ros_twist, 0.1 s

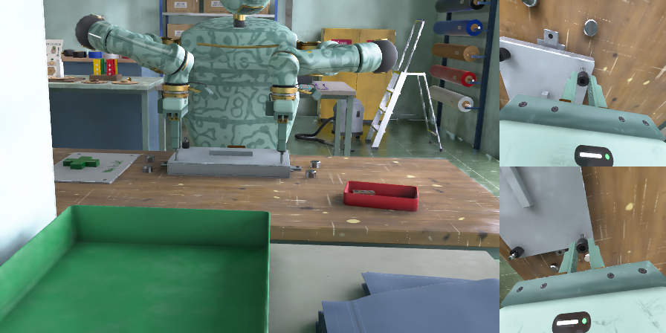R 506 -137 83, -1 -1 -100, 100 -1 -1, 20. L 506 140 84, 1 0 -100, 100 0 1, 20. Base. Camera 1954 113 377, -97 -4 -24, -4 100 2

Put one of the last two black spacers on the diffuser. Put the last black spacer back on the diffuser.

right_twist: {linear: {x: -0.007, y: -0.003, z: -0.072}, angular: {x: 0.00, y: 0.00, z: 0.00}}
right_gripper: {position: 0.000}
left_twist: {linear: {x: 0.005, y: -0.003, z: -0.062}, angular: {x: 0.00, y: 0.00, z: 0.00}}
left_gripper: {position: 0.000}
cmd_vel: {linear: {x: 0.000, y: 0.000}, angular: {z: 0.00}}
